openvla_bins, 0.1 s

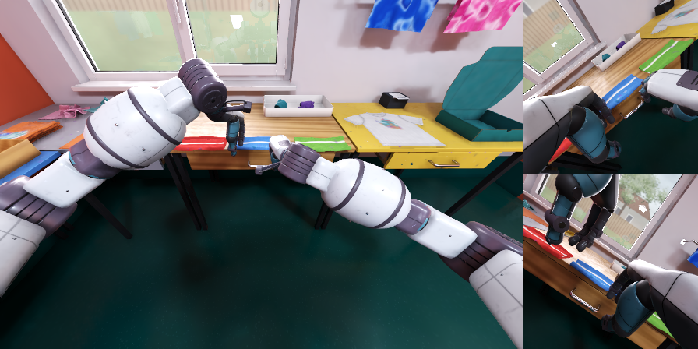R 52 -55 680, -4 36 93, -8 -93 36, 36, tips 21 30 153, 30 86 155, 6 86 154. L -91 -101 616, -1 75 66, -17 65 -74, 40, tips 22 -28 153, 30 -88 155, 6 -88 154. Base. Head 0 42. Camera 1220, 0 -74 -67

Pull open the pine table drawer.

124 131 139 143 129 130 78 128 128 128 128 128 128 128 128 128 128 128 128 128 128 128 86 128 128 128 128 128 128 128 128 128 128 128 128 128 128
